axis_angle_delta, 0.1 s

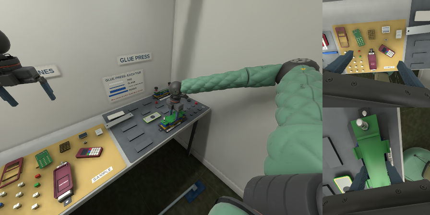R 643 -336 63, 0 0 -100, -95 -30 0, 46. L 677 299 322, 0 0 -100, 0 -100 0, 110. Base. Camera 142 -34 551, 75 -31 -59, -38 -92 0

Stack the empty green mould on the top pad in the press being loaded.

right position: 0.0 0.0 -0.3; rotation: 0.19 0.05 0.98 0.5; gripper: 3.8
left position: 0.0 0.0 0.0; rotation: -0.64 -0.77 -0.07 0.1
base: 0.0 0.0 0.0
